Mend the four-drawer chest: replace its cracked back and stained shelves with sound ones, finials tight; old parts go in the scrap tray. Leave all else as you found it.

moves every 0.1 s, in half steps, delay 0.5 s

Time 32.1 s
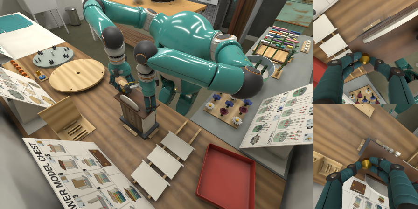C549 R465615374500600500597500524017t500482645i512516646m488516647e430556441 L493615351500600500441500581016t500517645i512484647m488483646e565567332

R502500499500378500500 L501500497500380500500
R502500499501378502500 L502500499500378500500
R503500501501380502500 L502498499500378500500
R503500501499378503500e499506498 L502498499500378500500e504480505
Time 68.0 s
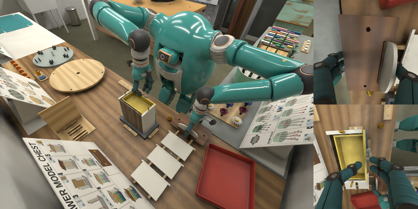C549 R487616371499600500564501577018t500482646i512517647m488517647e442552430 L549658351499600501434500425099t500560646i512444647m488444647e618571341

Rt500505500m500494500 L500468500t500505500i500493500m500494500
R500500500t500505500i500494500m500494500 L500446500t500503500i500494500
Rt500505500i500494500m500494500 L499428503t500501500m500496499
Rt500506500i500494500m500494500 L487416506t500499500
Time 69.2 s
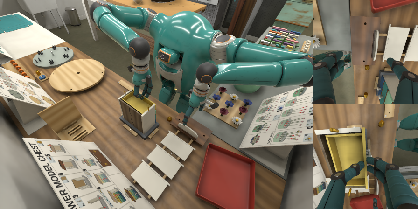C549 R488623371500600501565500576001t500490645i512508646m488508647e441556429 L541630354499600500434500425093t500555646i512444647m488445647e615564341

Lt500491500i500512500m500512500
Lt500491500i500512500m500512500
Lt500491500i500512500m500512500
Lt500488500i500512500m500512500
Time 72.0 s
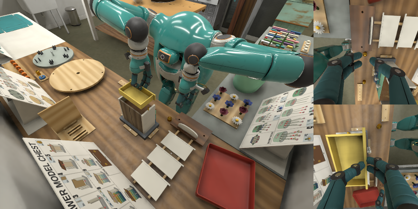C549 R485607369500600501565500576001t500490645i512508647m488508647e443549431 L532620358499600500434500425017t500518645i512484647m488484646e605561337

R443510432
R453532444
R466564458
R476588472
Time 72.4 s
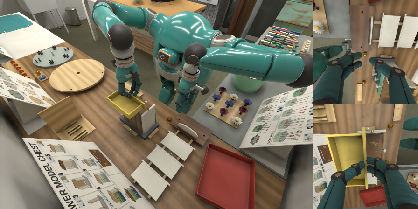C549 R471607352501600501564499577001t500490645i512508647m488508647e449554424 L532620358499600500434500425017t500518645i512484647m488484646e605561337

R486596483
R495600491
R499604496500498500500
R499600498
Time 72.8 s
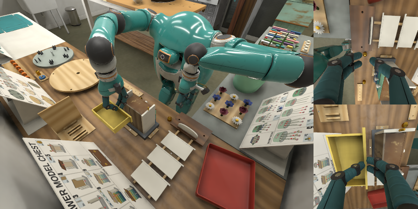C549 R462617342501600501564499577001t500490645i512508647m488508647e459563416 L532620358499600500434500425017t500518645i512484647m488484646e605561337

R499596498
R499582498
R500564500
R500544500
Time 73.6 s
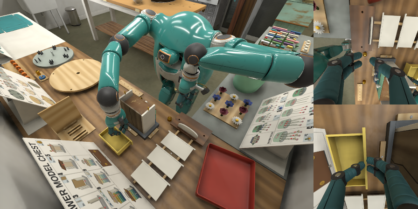C549 R461653340501600501563498577001t500490645i512508647m488508647e459584413 L532620358499600500434500425017t500518645i512484647m488484646e605561337

hold
Rt500511495i500491496m500491496 Lt500501500m500499500
Rt500503499i500497499m500497499
Rt500499500i500501500m500501500
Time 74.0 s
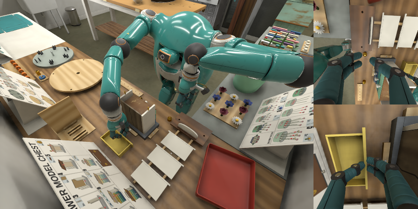C549 R461658340501600501563499577001t500490645i512508647m488508647e460587413 L532620358499600500434500425017t500518645i512484647m488484646e605561337

Rt500498500i500502500m500502500
R500502500t500497500i500503500m500503500
Rt500496500i500505500m500505500
Rt500494500i500506500m500507500
Rt500496500
Ri500504500
hold
L496500499
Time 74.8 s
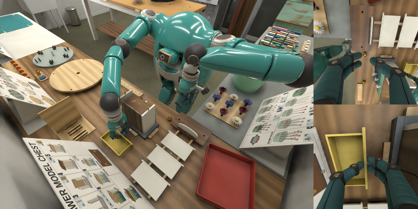C549 R461658340501600501563499577010t500486646i512512647m488512647e460587413 L532620358499600500434500425018t500518645i512484647m488483646e605561337

Rm500501500 L482494497
R500496500 L463488495
R498482501 L439480492
R496460501 L419474490
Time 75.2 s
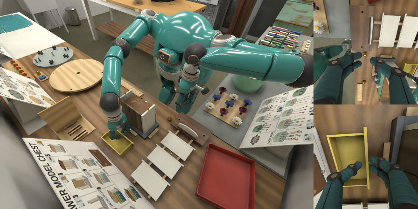C549 R461658340501600501563499577017t500483646i512516646m488516647e460587413 L532620358499600500434500425018t500518645i512484647m488483646e605561337

R493434504m500499500 L407474490
R489412512 L399480492
R479404521 L396488496e399496499
R467408534 L394496496501500502500e401496506
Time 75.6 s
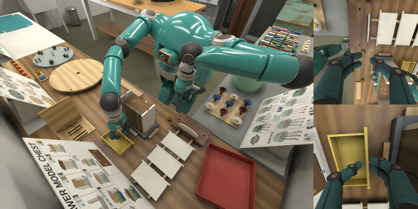C549 R461656340501600501563499577017t500483646i512517647m488517647e459586413 L525617357499600501434500425018t500518645i512484647m488483646e597561335

R453424551 L396500496
R442438563 L396504497
R438448570 L401504498
R442454573 L415506498
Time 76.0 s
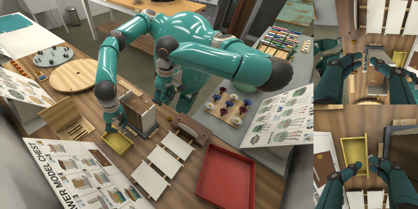C549 R458639342500600501563499577017t500482646i512517647m488516647e453575416 L504613356500600501434500425018t500518645i512484647m488483646e575560333

R457460583 L445514499
R479466593e441462586 L473520500
R508478596
R533492597 L499504498
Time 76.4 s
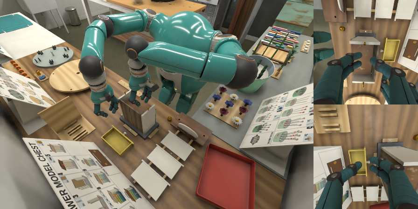C549 R447625355500600501563499577017t500482646i512517647m488516647e438565429 L481613355499600501434501425018t500518645i512484647m488483646e554561337

R551502593
R560506588
R563508585
R565508584
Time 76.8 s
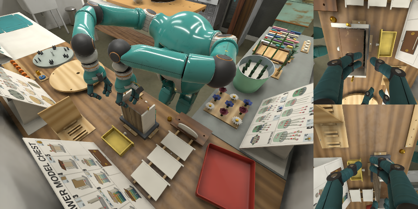C549 R442618374500600500564499577017t500482646i512517647m488516647e425558447 L473616355499600501434500425018t500518645i512484647m488483646e547563339

R562508581
R554508571e496484528
R540506554
R526504536
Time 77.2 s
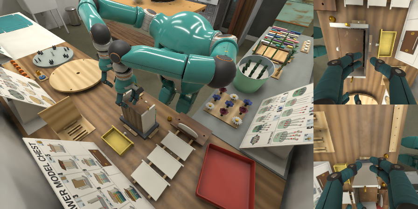C549 R454619394500600500564500577017t500482646i512517647m488516647e420555460 L473616355499600501434500425018t500518645i512484647m488483646e547563339

R513502515
hold
hold
R500500500
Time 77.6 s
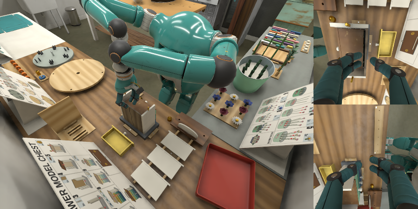C549 R466620410500600501564499577017t500482646i512517647m488516647e419552466 L473616355499600501434500425018t500518645i512484647m488483646e547564339

L500502500
L500510500499500498500
L500522500
L498528501499498498500
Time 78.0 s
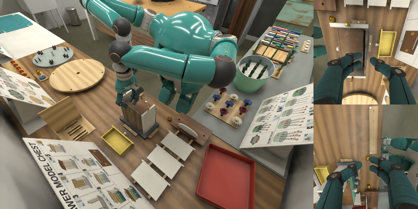C549 R467620411501600501564499577017t500482646i512517647m488516647e419552467 L473616355499600501434500425018t500518645i512484647m488483646e547564339

L501530502
L501526502
L500520500
hold
L500504500
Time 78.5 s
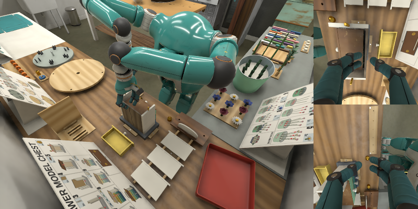C549 R467620411501600501564499577017t500482646i512517647m488516647e418552467 L473620355500600500435500424018t500518645i512484647m488483646e547565339

Li500501500
Lt500496500i500505500m500505500
hold
Lt500496500i500505500
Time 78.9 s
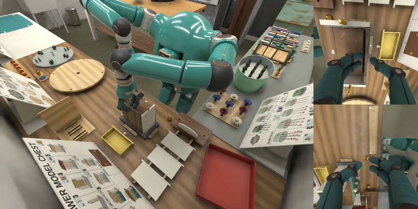C549 R467620411501600501564499577017t500482646i512517647m488516647e418552467 L473624355500600500435500424018t500518645i512484647m488483646e546567338

Lt500496500i500505500m500505500
Lt500496500i500505500m500505500
Lt500496500i500505500m500505500
Lt500496500i500505500m500505500
Lt500499499i500502499m500501499
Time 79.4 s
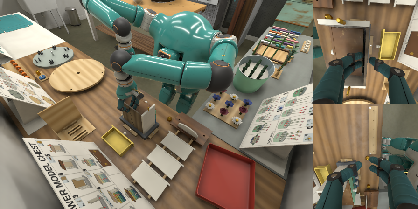C549 R467620411501600501564499577017t500482646i512517647m488516647e419552467 L473624355500600500435500424010t500515645i512488647m488487647e547567338

Lt500493497i500506497m500505498
Lt500487494i500510495m500509496
Lt500484492i500512494m500511495
Lm500511495
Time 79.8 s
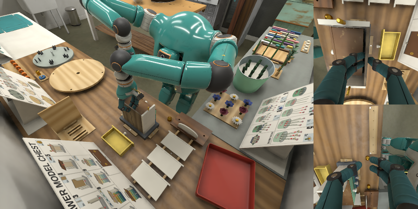C549 R467620411501600501564499577017t500482646i512517647m488516647e419552467 L473624355500600500435500424003t500512646i512492647m488492647e547567338

Lt500485493i500513495m500512495
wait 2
L500486500
L500472500
L494462496
L492464488
L493466471
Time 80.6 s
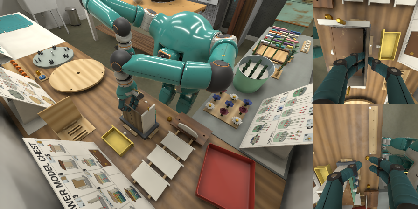C549 R467620411501600501564499577017t500482646i512517647m488516647e419552467 L473624355500600500435500424001t500511645i512493647m488493646e547567338

L501472456
L532480442
L562486436
L579490431
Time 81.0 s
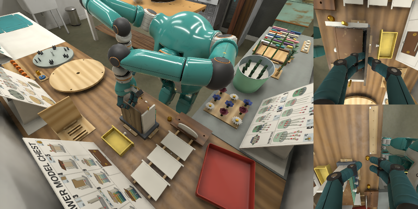C549 R467620411501600501564499577017t500482646i512517647m488516647e419552467 L472617354500600500435500424001t500511645i512493647m488493646e546564339

L583492431
L585492431
L584492433498498501500
L587494438494496502500e587492495
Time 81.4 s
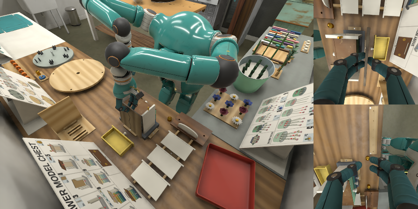C549 R467620411501600501564499577017t500482646i512517647m488516647e418552467 L480612341500600500435500424001t500511645i512493647m488493646e553563337

L594498445492496502500e597492501
L596502453489492506500e603494507
L597508456487490506500
L600504458486490509500
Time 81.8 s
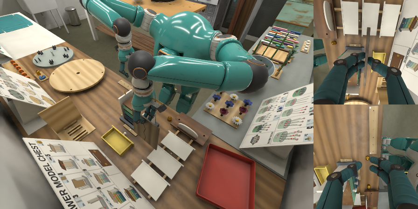C549 R467620411501600501564499577017t500482646i512517647m488516647e418552467 L498611326499600499436499423001t500511645i512493647m488493646e571563333

L600508460486490509500
L600508460486490509500
L600506460486490509500
L598506458486490509500
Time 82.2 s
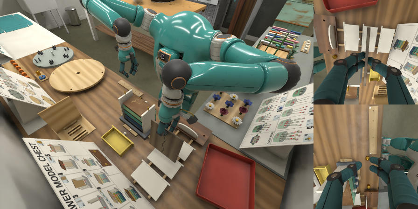C549 R467620411501600501564499577017t500482646i512517647m488516647e419551467 L516611316495600492440491421001t500511645i512493647m488493646e593562334

L598506458486490509500
L600508460484490509500
L599508460483490507500
L595506461485490507500
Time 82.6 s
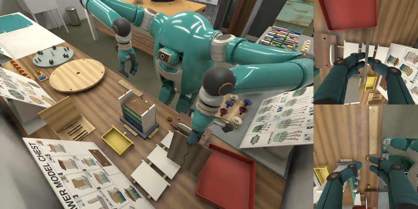C549 R467620411501600501564499577017t500482646i512517647m488516647e419551467 L538613307489598481447478418001t500511645i512493647m488493646e615561341

L585506464488492508500
L565504473492494507500
L541502485495496504500e521500525
L520500491496498501500
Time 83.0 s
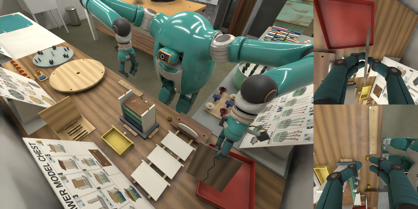C549 R467620411501600501564499577017t500482646i512517647m488516647e419551467 L559615297485594469455466418001t500511645i512493647m488493646e632559354

hold
hold
hold
L494516496496498501500
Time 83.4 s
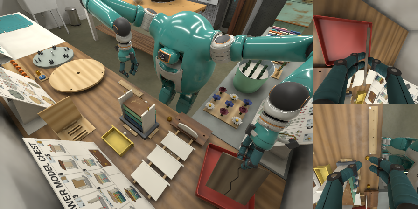C549 R467620411501600501564499577017t500482646i512517647m488516647e419551467 L573616291482591463461459418001t500511645i512493647m488493646e639557363

L491534490494498502500
L489548485492498502500
L488552483490496503500
L492546488492498502500
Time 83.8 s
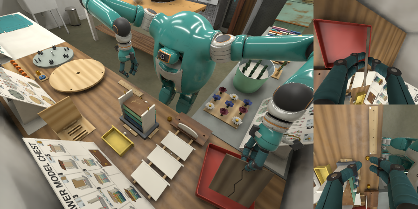C549 R467620411501600501564499577017t500482646i512517647m488516647e419551467 L574616291482591462461458418001t500511645i512493647m488493646e640557364

L496534495t500489495i500510495m500509496
L503528503500502500500t500496499i500503499m500503499
L507526515504504501500t500501500i500499500m500499500
L513532527t500502500i500498500m500498500
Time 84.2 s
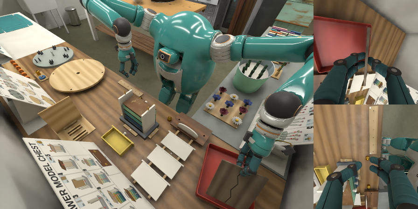C549 R467620411501600501564499577017t500482646i512517647m488516647e419551467 L572625288481588457463453420001t500511645i512493647m488493646e638558361

L518540536t500503500i500497500m500497500
L518548536t500504500i500496500m500496500
L517554534t500510500i500488500m500489500
L514556531t500507500i500490499m500491500
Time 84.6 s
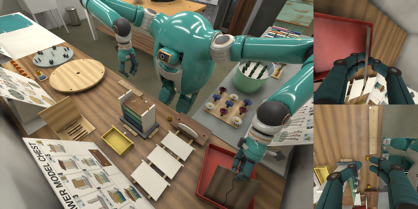C549 R467620411501600501563499577017t500482646i512517647m488516647e419551467 L572632288480588457462453420003t500512646i512492647m488492647e638559360

L510556526t500504500i500493499
L508550518
L506544513
L505536509
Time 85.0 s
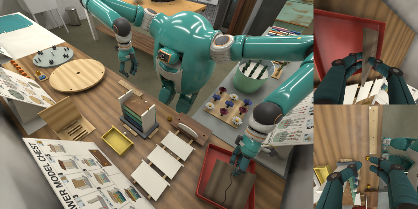C549 R467620411501600501564499577017t500482646i512517647m488516647e419551467 L576643297480588458462453420018t500519646i512484647m488484647e640558363

L502528508
L501516504
L501506502
hold
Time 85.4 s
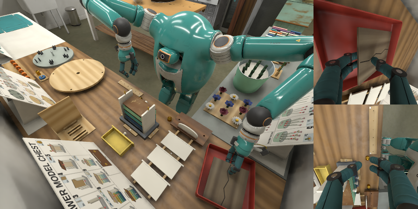C549 R467620411501600501564499577017t500482646i512517647m488516647e419551467 L577653300480588458462453420024t500521646i512480647m488480647e639559362

hold
L505498509
L507494517
L508482518
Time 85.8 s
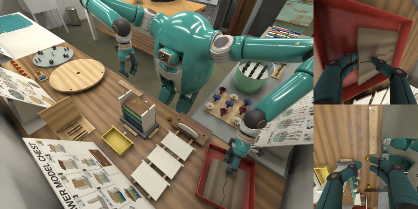C549 R467620411501600501564499577017t500482646i512517647m488516647e419551467 L578657301480588458463453420024t500521646i512480647m488480647e638559361

L506466513500502500500t500504500i500497500m500496500
L500452506505504496500t500512500i500488500m500488500e514492525
L492440502510506493500t500520500i500480500m500480500
L484426501518510490500t500525500i500475500m500475500
L475414502524514488500t500523500i500476500m500476500
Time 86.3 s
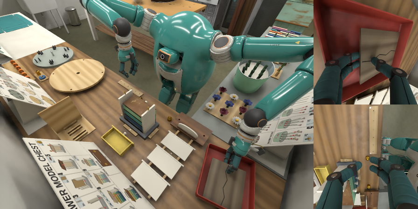C549 R467620411501600501564499577017t500482646i512517647m488516647e419551467 L579655304480588458463453420024t500521646i512480646m488480647e640558363

L456416512525516488500m500484499
L438426524524514488500
L424448537518510490500
L413468544510506493500
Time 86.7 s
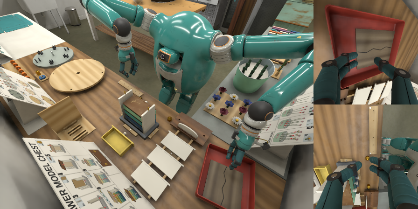C549 R467620411501600501564499577017t500482646i512517647m488516647e419551467 L578642305482592465457460419060t500540646i512462647m488462647e642556367

L409480550507506496500
L409482550505506496500
L411480549505504496500
L408480548507504496500e428510445
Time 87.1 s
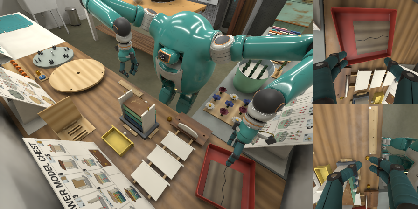C549 R467620411501600501564499577017t500482646i512517647m488516647e419551467 L568628309487597480447476419090t500554646i512447647m488447647e637558360

L408482548507504496500e418504446
L407480551505506496500
L409482550506506498500
L409480550508504498500
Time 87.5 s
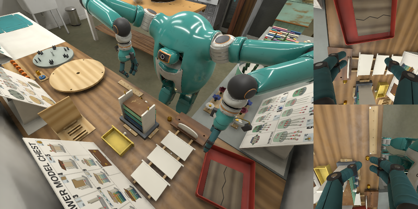C549 R467620411501600501564499577017t500482646i512517647m488516647e419551467 L549623320490598485442482420091t500554646i512446647m488446646e625561348

L409482550507504496500
L410482552505506496500
L410484554505504496500e398492489
L411488556506502498500e398490497
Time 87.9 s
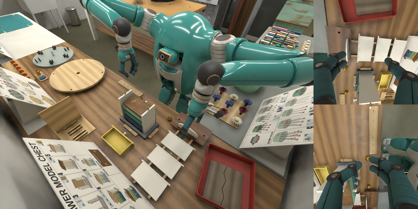C549 R467620411501600501564499577017t500482646i512517647m488516647e419551467 L530619331493599490439488422091t500554646i512446647m488446646e607562337

L414494559506502498500
L417500562503502497500
L418502564503500497500
L419506562504500499500
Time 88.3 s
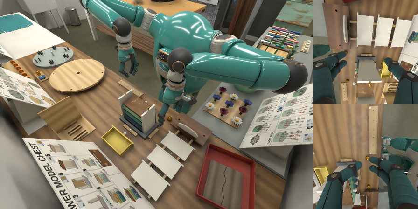C549 R467620411501600501564499577017t500482646i512517647m488516647e419551467 L511615342496600495436493424091t500554646i512446647m488446646e584562333

L429522554
L444536543502500499500
L468540525
L488534510
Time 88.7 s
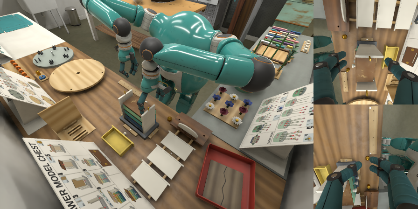C549 R467620411501600501564499577017t500482646i512517647m488516647e419551467 L492614356499600498435498424091t500554646i512446647m488446646e561562335

L498520501
hold
L500502500
hold
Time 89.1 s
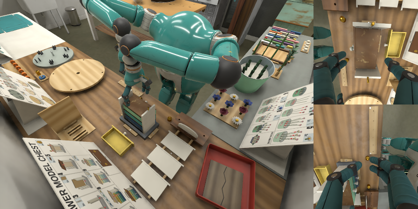C549 R467620411501600501564499577017t500482646i512517647m488516647e419551467 L478620367500600500435500424091t500554646i512446647m488446646e547565338

L500502500
L502508499502500499500
L502518499503500497500
L502526499503500497500
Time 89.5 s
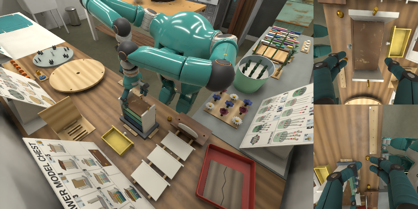C549 R467620411501600501563499577017t500482646i512517647m488516647e419551467 L478622367500600500435500424091t500554646i512446647m488446646e547566338

L500528500503502497500
L500524500
L500518500
L500510500
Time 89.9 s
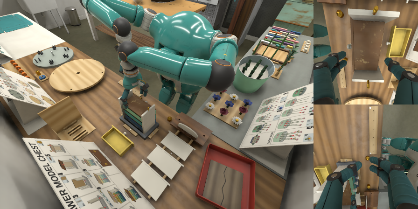C549 R467620411501600501564499577017t500482646i512517647m488516647e419551467 L478625367501600501435501424091t500554646i512446647m488446646e547568338

hold
hold
Lt500494500i500504500m500505500
Lt500493500
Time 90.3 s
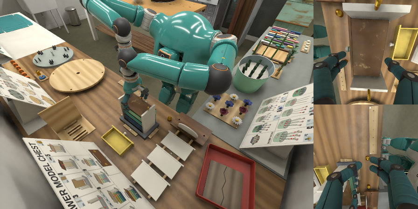C549 R467620411501600501564499577017t500482646i512517647m488516647e419551467 L478629367502600503435503425091t500554646i512446647m488446646e547571338

Lt500495500i500505500m500506500
Li500505500m500505500
Li500505500m500505500
Li500505500m500505500
Lt500498500i500505500m500505500
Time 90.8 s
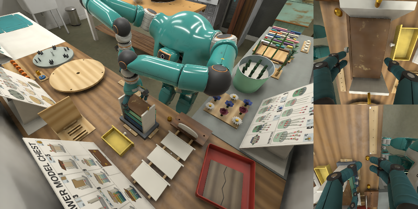C549 R467620411501600501564499577017t500482646i512517647m488516647e419551467 L478630367502600502434503425083t500549646i512449647m488450646e547571338

Lt500501500i500505500m500500501
Lt500499500i500501500m500501500
Lt500495500i500503500m500504500
Lt500490500i500506500m500508500
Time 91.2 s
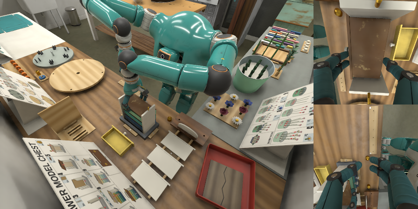C549 R467620411501600501564499577017t500482646i512517647m488516647e419551467 L478630367502600502434503425077t500549646i512455647m488455646e547571338

Lt500488499i500508499m500509499
L500498500i500509499
L501488502t500488499i500510499m500510499
L504476505
L516478518
L530486535
L541494550e515484495
L549498560
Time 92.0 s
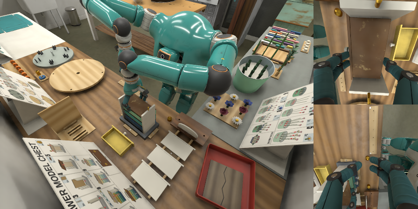C549 R467620411501600501564499577017t500482646i512517647m488516647e419551467 L478629367502600502435503424074t500548646i512456646m488456646e547570338

L554500565
L552496565
L541500550
L527500533
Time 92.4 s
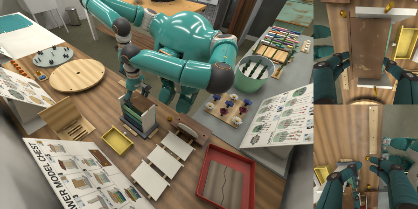C549 R467620411501600501564499577017t500482646i512517647m488516647e419551467 L483626372502600502434503425074t500548646i512456646m488457646e549567337

L514500517
hold
hold
hold
